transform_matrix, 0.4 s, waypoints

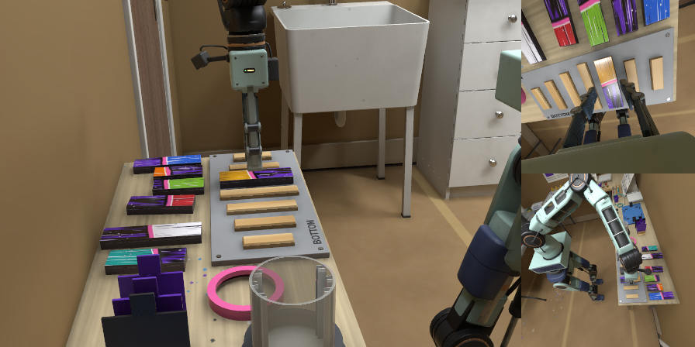R 486 -205 65, 0 12 -99, -10 -99 -12, 54. Base. Camera 631 745 457, -15 -90 -41, -98 18 -4
matrix: 0.995 -0.097 0.002 0.486 -0.096 -0.988 0.121 -0.205 -0.010 -0.120 -0.993 0.065; gripper: 0.054
base: 0.000 0.000 0.000

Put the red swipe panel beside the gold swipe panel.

matrix: 0.903 -0.171 0.395 0.613 -0.163 -0.985 -0.054 -0.168 0.399 -0.015 -0.917 0.085
